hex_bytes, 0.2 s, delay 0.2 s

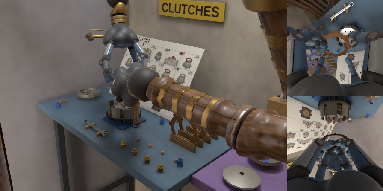R -53 315 903, -21 33 92, -74 -67 7, 1, tips 0 -10 177, 10 -1 178, -1 10 178, -11 1 177. L -66 302 958, 9 93 -37, -84 27 47, 125, tips 0 72 179, 72 0 179, 0 -72 179, -72 0 179. Base. Camera 1307, 0 36 93, 100 -1 0

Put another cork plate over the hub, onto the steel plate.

800800800800800800FFF80080080080080E8008008008008008008008008008138008008005BD800800800800800800800800800800800800800800800
